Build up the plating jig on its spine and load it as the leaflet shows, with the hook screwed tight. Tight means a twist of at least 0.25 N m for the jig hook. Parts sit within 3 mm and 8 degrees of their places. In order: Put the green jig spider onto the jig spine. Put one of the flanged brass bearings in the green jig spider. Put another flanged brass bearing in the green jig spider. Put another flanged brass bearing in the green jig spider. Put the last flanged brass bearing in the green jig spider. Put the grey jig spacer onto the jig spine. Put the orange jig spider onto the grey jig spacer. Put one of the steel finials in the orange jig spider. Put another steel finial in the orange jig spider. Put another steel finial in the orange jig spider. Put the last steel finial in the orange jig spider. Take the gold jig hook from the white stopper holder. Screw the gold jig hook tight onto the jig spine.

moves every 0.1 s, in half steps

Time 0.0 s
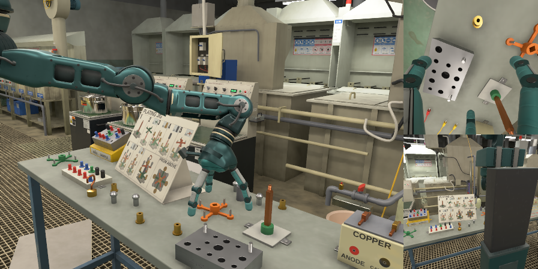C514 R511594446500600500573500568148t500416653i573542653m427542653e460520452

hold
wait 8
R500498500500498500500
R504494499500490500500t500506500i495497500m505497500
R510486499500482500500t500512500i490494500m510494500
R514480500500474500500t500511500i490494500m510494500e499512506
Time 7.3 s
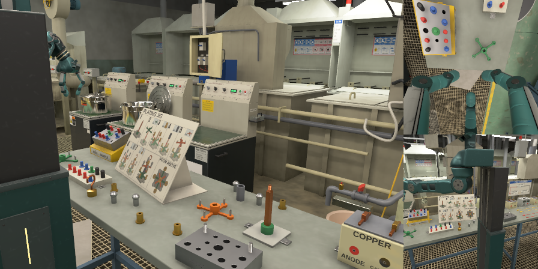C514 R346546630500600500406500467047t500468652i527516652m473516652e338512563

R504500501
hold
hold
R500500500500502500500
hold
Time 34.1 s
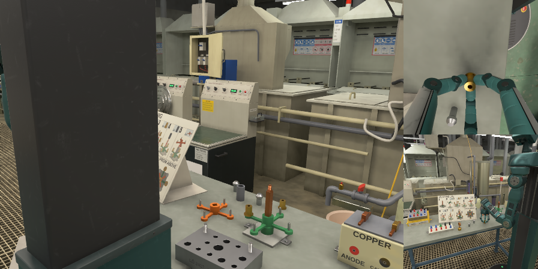C514 R455616475500600500402500480014t500484651i513507651m487507651e422588414

R486444530500484500500
R480438548500476500500t500510495i489493493m511493493
R474440561500470500500t500511494i487492492m513492492
R469444567500468500500t500513494i485491491m514491491
R469448569500466500500i485491491m514491491
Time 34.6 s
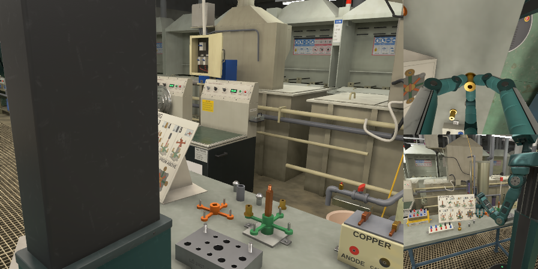C514 R448600489501600500410501457013t500484651i513507651m487507651e424586429

R472452561500470502500m514491491
R475460553500474502500i486491491
R481468540500482500500
R486478526500488500500i486490491
R492488513502494500500t500513493i486490491m514491491
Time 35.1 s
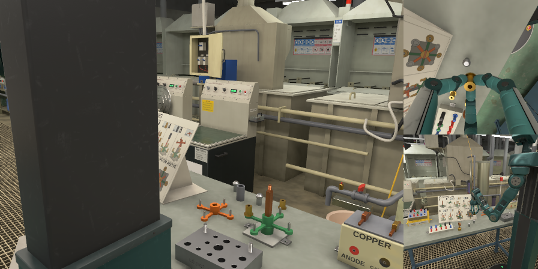C514 R443592500501600500419500442013t500484651i513507651m487507651e424581443

Ri486490491m514491491
Ri486490492m513491492
Ri486490492m513491492
Ri486490492m513491492
Ri486490491m513490492 B500500497
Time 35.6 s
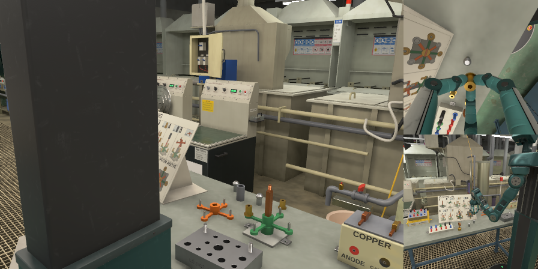C514 R443592501501600501419501441013t500484651i513507651m487507651e424581443

Ri486490491m513490492 B500500491
Ri486490491m513490492 B500500483
Ri486490491m513490492 B500500476
Ri486490491m513490492 B500500470
R502500500i486490491m513490492 B500500464
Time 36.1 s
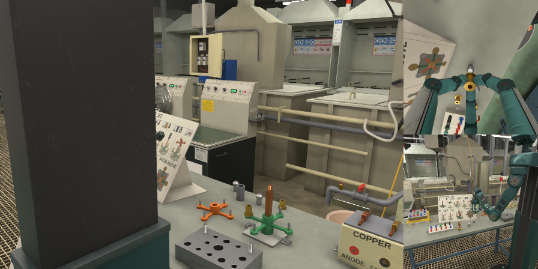C514 R451592500501600501415501448013t500484651i513507651m487507651e427581444

Ri486489491m513490492 B500500458
Ri486489491m513490492 B500500452
Ri486489491m513490492 B500500446
Ri486489491m513490492 B500500441
Ri486489491m513490492 B500500436
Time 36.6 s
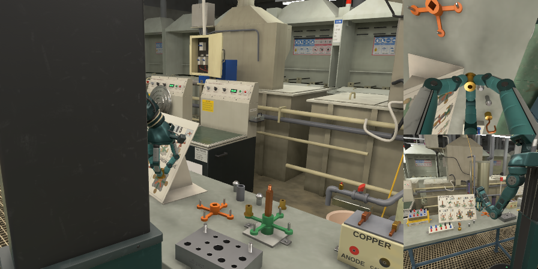C514 R471592495501600500406501465013t500484651i513507651m487507651e436581445

Ri487489491m513490492 B500500432
Ri487489491m513490492 B500500427
Ri487489491m513490492 B500500424
R502498498i487489491m513490492 B500500420
Ri487489491m513490492 B500500418
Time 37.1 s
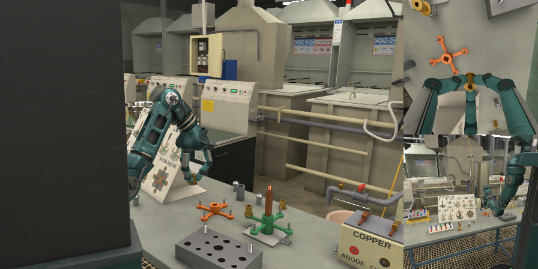C514 R497592481501600500400501492013t500484651i513507651m487507651e449581443

Ri487489491m512490492 B500500415
Ri487489491m512489492 B500500414
Ri487489491m512489492 B500500413
Ri487489491m512489492 B500500412
Ri487489491m512489492 B500500412
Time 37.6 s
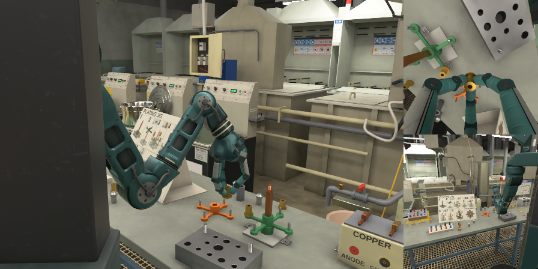C514 R521592458501600500403501523013t500484651i513507651m487507651e463581436

Ri487489491m512489492 B500500412
Ri487489491m512489492 B500500413
Ri487488491m512489492 B500500415
Ri487488491m512489492 B500500417
Ri487488491m512489492 B500500420
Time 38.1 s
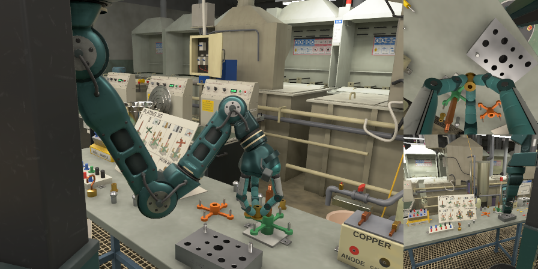C514 R536592428501600500415501552013t500484651i513507651m487507651e474581426

Ri487488491m512489492 B500500422
Ri488488491m512489492 B500500426
Ri488488491m512489492 B500500430
R500500502i488488491m512489492 B500500435
Ri488488491m512489492 B500500439
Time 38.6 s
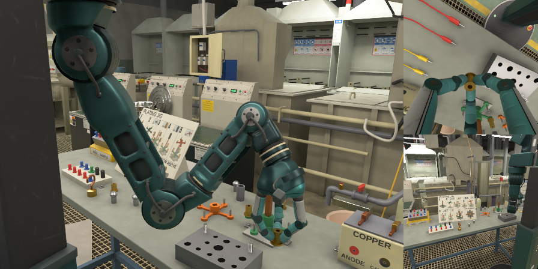C514 R541592402501600500431501572013t500484651i513507651m487507651e481581414

Rt500514492i488488491m512489492 B500500445
Ri488488491m511489492 B500500450
Rt500514493i488488492m511489493 B500500456
Ri488488492m511489493 B500500462
Ri488488492m511489493 B500500469
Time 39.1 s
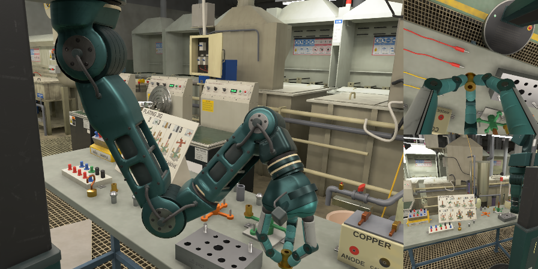C514 R540592384501600499444501583013t500484651i513507651m487507651e484581406

Ri488488491m512489492 B500500476
R500498502i488488491m512488492 B500500482
R499498504i488488491m511488492 B500500489
Ri488488491m511488492
Rt500514492i488488492m511488492
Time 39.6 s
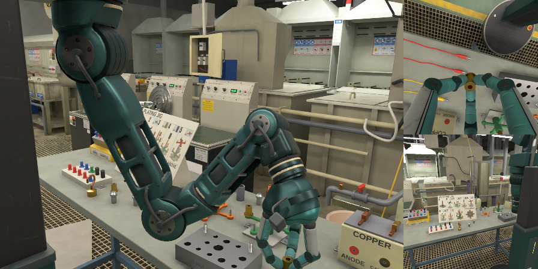C514 R540592380501600499448501585013t500484651i513507651m487507651e484581404

R500500500i488488492m511488492
Ri488488492m511488492
Ri488488492m511488493
Ri488488492m511488493
Ri488488492m511488493
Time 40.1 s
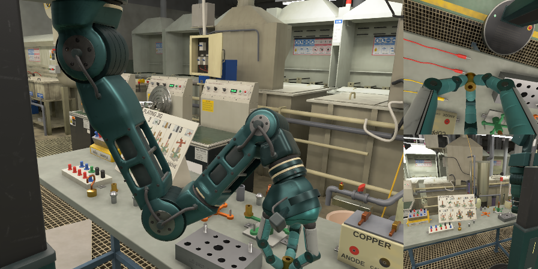C514 R540592380501600499448501585013t500485651i513507651m487507651e484581404

Ri488488492m511488492
Ri488488492m511488492
Ri488488492m511488492
Ri488488492m511488492
R499502508500498500500i488488492m511488492
R499506520502494500500i488488492m511488492
R501510538502488500500i488488492m511488492
R500514559500482500500i488488492m511488492
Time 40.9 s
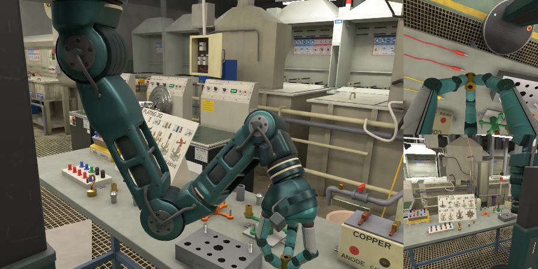C514 R540593384500600500444500583013t500485651i513507651m487507651e483581405

R498516580500478500500i488488492m511488492
R496516594500476500500i488488492m511488492
R497514602500474500500i488488492m511488492
R496514604502474500500i488488492m511488492
R494512604502474500500i488488492m511488492
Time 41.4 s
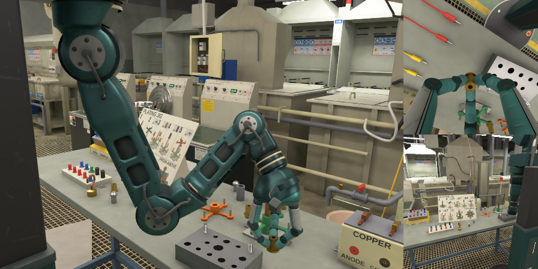C514 R539597408500600499427501568013t500485651i513507651m487507651e477584414

R494512604502476500500i488488492m511488492
R494512604502476500500i488488492m511488492
R494512604502476500500i488487492m511488492
R495510600500478500500i489487492m511488492
R496508588500480500500i489487492m511488492
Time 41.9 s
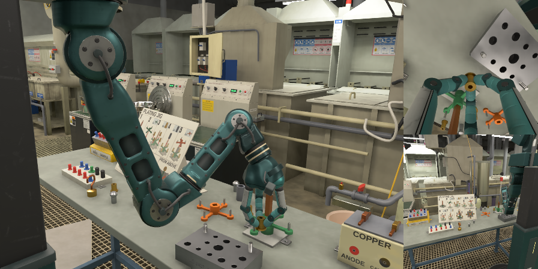C514 R537600436500600499414500551013t500485651i513507651m487507651e475583422

R497508572502484500500i488487491m511488492
R497506552502488500500i489487491m511488492
R498502530502492500500i489487492m511488492
R500500512i489487492m511488492
R500500502i489487492m511488492
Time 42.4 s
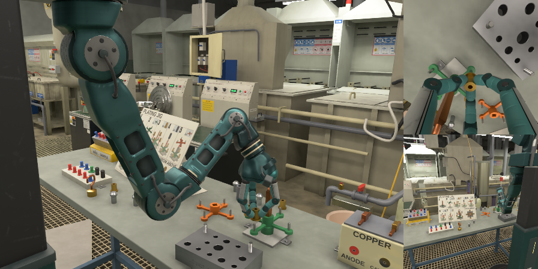C514 R537602448500600500409500542013t500485651i513507651m487507651e476582426

Ri489487492m511488492
Ri489487492m511488492
R498502500i489487492m511488492
R498506498i489487492m511488492
R496510497i489487492m511488492
R496510497i489487492m511488492
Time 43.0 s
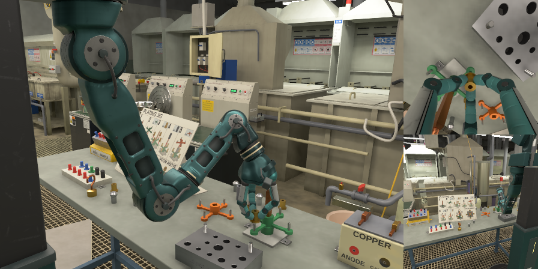C514 R536603447500600500409500542013t500485651i513507651m487507651e475583426

R498512500i489487492m511488492
R500512500i489487492m511488492
R500512500i489487492m511488492
R500510500i489487492m510488492
R500510500i489487492m510488492
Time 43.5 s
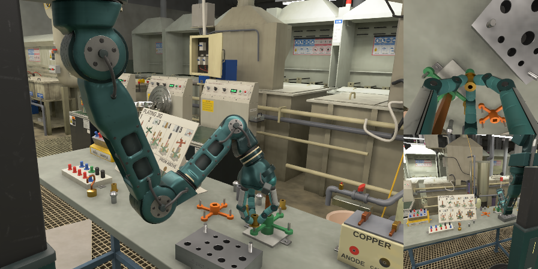C514 R536606447500600500409500542013t500485651i513507651m487507651e473584425

R500510500i489487492m510488492
R500512500i489487492m510488492
R500512500i489487492m510488492
R500512500i489487492m510488493
R500510500i489487492m510488493
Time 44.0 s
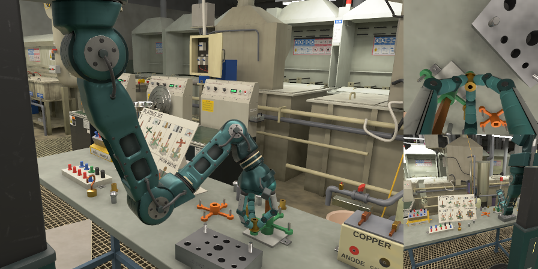C514 R536610447500600500409500542013t500485651i513507651m487507651e472584424

R500508500i489487492m510488493
Ri490487493m510488493
Ri490487493m510488493
Ri489487492m510488493
Ri489487492m510488493
R500500500t500507497i494493497m505494497
